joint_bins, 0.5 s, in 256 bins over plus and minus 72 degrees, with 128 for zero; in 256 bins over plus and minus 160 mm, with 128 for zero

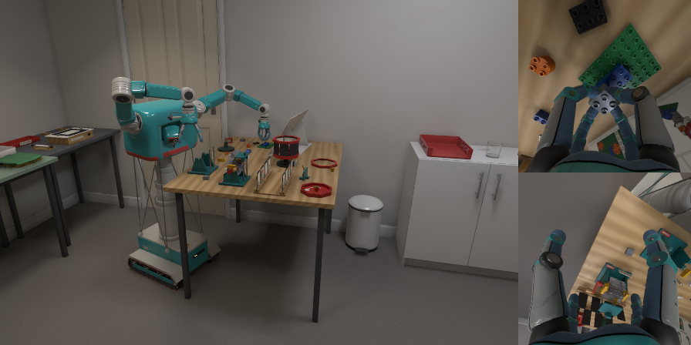R joints 130 64 -108 103 -54 81 144, 436 -209 273, -1 0 -100, 0 100 0, 126, tips 0 -73 123, 72 0 123, 0 72 123, -72 0 123. L joints 51 107 -72 87 -71 67 88, 346 654 67, -1 0 -100, -13 99 1, 26, tips 0 19 123, 19 0 122, 0 -20 122, -20 0 123. Torso joints 344. Base. Camera 1644 -1484 714, -50 80 -34, 85 53 0

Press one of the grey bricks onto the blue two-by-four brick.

128 128 128 128 128 128 128 255 128 128 128 128 128 128 128 128 128 128 128 128 127 127 127 126 128 127 126 23 128 128 128 128 128 128 129 128 128 128 128 128 128 128 128 128
